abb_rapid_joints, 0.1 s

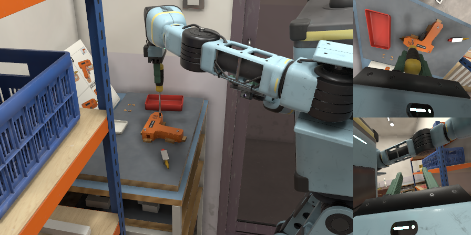R joints 6 19 -30 130 -58 42 -86, 259 10 1134, 6 87 48, 100 -9 3, 52. L joints 104 -10 -91 37 -87 92 -114, 565 -37 1075, 0 1 -100, -33 95 1, 29. Torso joints 508. Base. Camera 16 989 1571, 37 -79 -49, -91 -42 0
T_ROB_R: MoveAbsJ [5.6,19.4,-29.6,129.5,-57.7,41.7,-86.0], vmax, fine, tool0;
T_ROB_R: g_MoveTo 51.9;
T_ROB_L: MoveAbsJ [103.6,-9.8,-91.0,37.4,-86.7,92.4,-113.8], vmax, fine, tool0;
T_ROB_L: g_MoveTo 29.3;
Set_torso [507.8];
Set_base [0.0,0.0,0.0];

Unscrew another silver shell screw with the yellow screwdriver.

T_ROB_R: MoveAbsJ [5.8,19.4,-29.6,129.6,-57.8,41.6,-85.9], vmax, fine, tool0;
T_ROB_L: MoveAbsJ [103.4,-9.2,-91.3,38.2,-86.6,92.0,-96.3], vmax, fine, tool0;
T_ROB_L: g_MoveTo 0.1;
Set_base [0.0,0.1,0.0];
